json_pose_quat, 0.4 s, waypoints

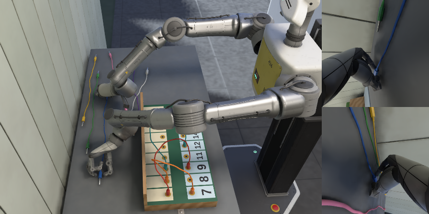R 817 -238 6, 4 -71 -71, 100 0 5, 11, tips 17 32 122, 18 71 124, 6 47 80, -11 43 71. L 815 260 7, 4 71 -70, -100 1 -5, 11, tips 16 -31 122, 18 -70 124, 7 -47 80, -11 -43 71. Base. Camera 615 928 1056, -5 -71 -71, -100 6 0
{"right": {"position": [0.817, -0.238, 0.006], "rotation": [0.287, 0.658, 0.648, -0.254], "gripper": 0.011, "thumb": [0.017, 0.032, 0.122], "index": [0.018, 0.071, 0.124], "middle": [0.006, 0.047, 0.080], "ring": [-0.011, 0.043, 0.071]}, "left": {"position": [0.815, 0.260, 0.007], "rotation": [0.289, -0.657, 0.648, 0.255], "gripper": 0.011, "thumb": [0.016, -0.031, 0.122], "index": [0.018, -0.070, 0.124], "middle": [0.007, -0.047, 0.080], "ring": [-0.011, -0.043, 0.071]}, "base": [0.000, 0.000, 0.000]}

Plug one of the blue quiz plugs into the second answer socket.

{"right": {"position": [0.818, -0.238, 0.005], "gripper": 0.005, "thumb": [0.018, 0.035, 0.123], "index": [0.019, 0.065, 0.124], "ring": [-0.011, 0.044, 0.071]}, "left": {"position": [0.815, 0.259, 0.004], "rotation": [0.287, -0.655, 0.651, 0.254], "gripper": 0.004, "thumb": [0.017, -0.036, 0.122], "index": [0.018, -0.065, 0.124]}}
